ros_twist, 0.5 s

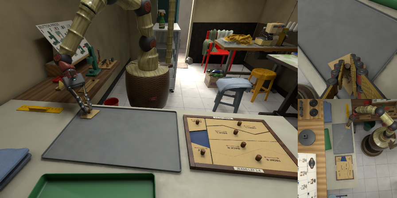R 452 -411 41, 61 33 -72, 47 -88 0, 13. Camera 1080 -238 470, -81 19 -55, 23 97 -1

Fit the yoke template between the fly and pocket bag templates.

twist: {linear: {x: 0.021, y: 0.037, z: 0.113}, angular: {x: 0.00, y: 0.00, z: -0.13}}
gripper: {position: 0.000}
